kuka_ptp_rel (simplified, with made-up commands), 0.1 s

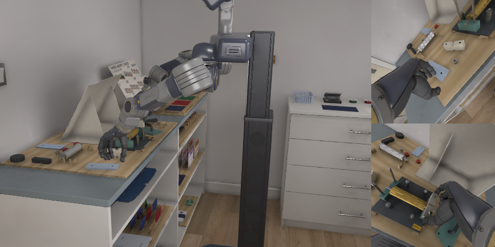R joints 47 87 -101 117 54 -60 85, 444 -84 102, -11 26 -96, 99 2 -11, 48, tips 15 4 124, 15 89 125, 6 45 63, -10 43 56, -22 42 51. L joints 90 97 -118 120 67 -27 21, 386 300 65, 0 0 -100, -94 34 0, 37, tips 15 -21 124, 22 -73 125, 4 -73 125, -13 -73 121, -28 -75 110. Torso joints 591. Base. Camera -134 1541 569, 20 -94 -27, -98 -21 1

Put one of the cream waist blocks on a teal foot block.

R: PTP_REL {A1 0.00, A2 -0.90, A3 -0.84, A4 -0.30, A5 -1.25, A6 0.35, A7 0.19}
R: GRIP(33.1)
R: SET_thumb({thumb_x -0.5, thumb_y -9.9, thumb_z 1.0})
R: SET_index({index_x -0.9, index_y 9.5, index_z 1.0})
